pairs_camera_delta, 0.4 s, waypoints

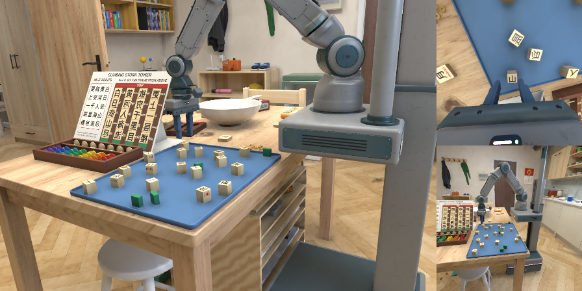R -115 -41 1120, 4 96 29, -68 24 -69, 38. Base. Camera 334, -5 -96 -28

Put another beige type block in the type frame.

position x=-4 y=+4 z=-3 rotation rx=+0.1 ry=+1.6 rz=+0.8 | base forward=+0 left=+0 turn_left=+0.0
